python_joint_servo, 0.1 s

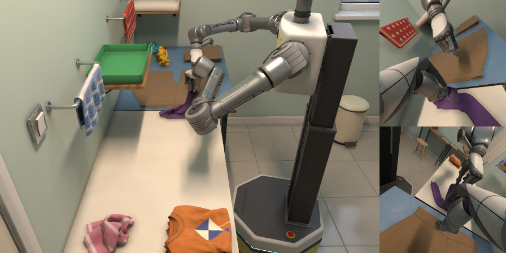R joints 45 63 -46 115 103 -70 -51, 530 -213 163, 0 0 -100, -22 98 0, 22, tips 14 24 134, 16 78 136, 7 47 80, -11 43 72. L joints 50 37 -69 127 28 -66 47, 521 -42 170, 9 -10 -99, -63 76 -13, 0, tips 17 -43 133, 19 -58 133, 7 -49 68, -11 -47 60. Torso joints 768. Base. Camera 166 1436 984, 20 -80 -57, -97 -24 -1
right.servo_j([0.787, 1.093, -0.808, 2.000, 1.804, -1.221, -0.896])
right.gripper.move(0.022)
right.move_thumb(0.014, 0.024, 0.134)
right.move_index(0.016, 0.078, 0.136)
right.move_middle(0.007, 0.047, 0.080)
right.move_ring(-0.011, 0.043, 0.072)
left.servo_j([0.873, 0.639, -1.197, 2.216, 0.488, -1.155, 0.827])
left.gripper.move(0.000)
left.move_thumb(0.017, -0.043, 0.133)
left.move_index(0.019, -0.058, 0.133)
left.move_middle(0.007, -0.049, 0.068)
left.move_ring(-0.011, -0.047, 0.060)
torso.move(0.768)
base.move(0.000, 0.000, 0.000)

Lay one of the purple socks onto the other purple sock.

right.move_thumb(0.014, 0.023, 0.134)
right.move_middle(0.007, 0.047, 0.079)
right.move_ring(-0.011, 0.044, 0.071)
left.servo_j([0.848, 0.582, -1.197, 2.220, 0.392, -1.264, 0.934])
left.move_thumb(0.017, -0.053, 0.129)
left.move_index(0.019, -0.049, 0.130)
left.move_middle(0.007, -0.048, 0.068)
